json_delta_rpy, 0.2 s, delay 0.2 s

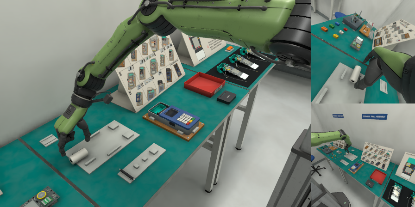R 314 -649 884, 0 0 -100, 100 1 0, 50, tips 15 3 125, 15 91 126, 6 43 74, -10 40 66. Base. Camera 550 -73 1443, -60 -56 -57, -69 73 0

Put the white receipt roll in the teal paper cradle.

{"arm": {"position": {"x": 0.3, "y": 0.3, "z": -0.3}}}
